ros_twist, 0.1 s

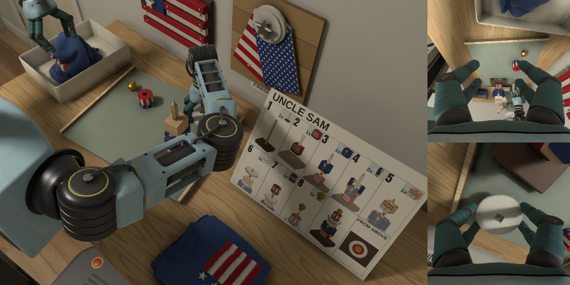R 565 -129 65, 1 0 -100, -51 86 0, 64, tips 20 -40 131, 19 41 131, -19 42 131, -19 -41 131. L 460 301 238, -3 -38 -93, 100 -7 0, 62, tips 19 39 131, 19 -39 131, -19 -39 131, -19 39 131. Base. Camera -70 -560 935, 51 32 -80, 53 -85 -1

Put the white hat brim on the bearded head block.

right_twist: {linear: {x: -0.063, y: -0.004, z: 0.216}, angular: {x: 0.00, y: 0.00, z: 0.00}}
right_gripper: {position: 0.049}
right_thumb: {thumb_x: 0.000, thumb_y: 0.000, thumb_z: 0.000}
right_index: {index_x: 0.000, index_y: 0.000, index_z: 0.000}
right_middle: {middle_x: 0.000, middle_y: 0.000, middle_z: 0.000}
right_ring: {ring_x: 0.000, ring_y: 0.000, ring_z: 0.000}
left_twist: {linear: {x: 0.000, y: 0.000, z: 0.000}, angular: {x: 0.00, y: 0.00, z: 0.00}}
left_gripper: {position: 0.062}
left_thumb: {thumb_x: 0.000, thumb_y: 0.000, thumb_z: 0.000}
left_index: {index_x: 0.000, index_y: 0.000, index_z: 0.000}
left_middle: {middle_x: 0.000, middle_y: 0.000, middle_z: 0.000}
left_ring: {ring_x: 0.000, ring_y: 0.000, ring_z: 0.000}
cmd_vel: {linear: {x: 0.000, y: 0.000}, angular: {z: 0.00}}
